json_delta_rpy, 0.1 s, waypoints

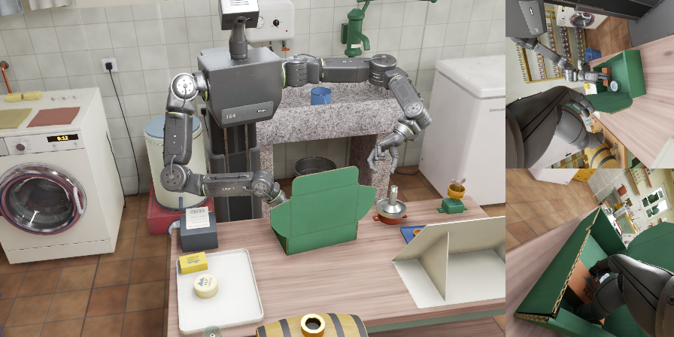R 438 46 30, 23 -5 -97, 23 97 0, 45, tips 13 10 105, 20 67 105, 5 67 106, -8 36 47, -18 35 43. L 530 311 254, 63 -36 -69, 58 81 10, 35, tips 13 -15 104, 20 -63 105, 5 -63 105, -8 -34 56, -17 -33 50. Base. Camera 1541 -433 1004, -81 26 -52, 32 95 -4

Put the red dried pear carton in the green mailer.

{"right": {"position": {"x": 0.2, "y": -1.6, "z": 33.6}, "grip": 0.66, "thumb": {"thumb_x": 0.0, "thumb_y": -3.0, "thumb_z": 0.0}, "index": {"index_x": 0.0, "index_y": 4.3, "index_z": 0.0}, "middle": {"middle_x": 0.0, "middle_y": 4.3, "middle_z": 0.0}, "ring": {"ring_x": -0.1, "ring_y": -0.7, "ring_z": 0.7}, "little": {"little_x": 0.5, "little_y": -0.8, "little_z": 0.7}}, "left": {"position": {"x": -0.1, "y": -0.6, "z": 0.2}, "rotation": {"roll": 0.0, "pitch": -0.1, "yaw": 0.2}, "grip": 0.43, "thumb": {"thumb_x": 0.2, "thumb_y": 0.3, "thumb_z": 0.1}, "index": {"index_x": 0.0, "index_y": 0.3, "index_z": 0.1}, "middle": {"middle_x": 0.0, "middle_y": 0.2, "middle_z": 0.1}, "ring": {"ring_x": -0.3, "ring_y": 0.0, "ring_z": -0.2}, "little": {"little_x": -0.3, "little_y": 0.0, "little_z": 0.2}}, "base": {"forward": 0.4, "left": 0.6, "turn_left": 0.0}}
